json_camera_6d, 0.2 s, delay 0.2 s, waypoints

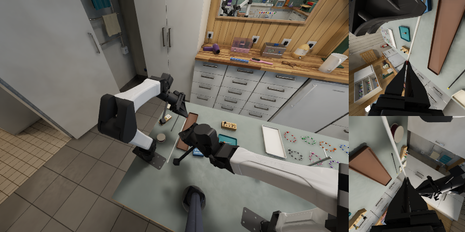R 30 94 585, -38 -35 85, -69 -51 -52, 3. L 61 0 620, 82 44 36, -45 12 89, 5. Camera 643, 0 -66 -75
{"right": {"position": [0.030, 0.094, 0.585], "rotation": [-0.616, 0.786, 0.051, -0.689, -0.507, -0.517], "gripper": 0.003}, "left": {"position": [0.061, 0.000, 0.620], "rotation": [-0.347, 0.891, -0.292, -0.446, 0.117, 0.887], "gripper": 0.005}}

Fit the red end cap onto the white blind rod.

{"right": {"position": [0.032, 0.092, 0.586], "rotation": [-0.620, 0.782, 0.053, -0.688, -0.510, -0.516], "gripper": 0.000}, "left": {"position": [0.064, 0.000, 0.622], "rotation": [-0.347, 0.891, -0.292, -0.441, 0.119, 0.890], "gripper": 0.000}}
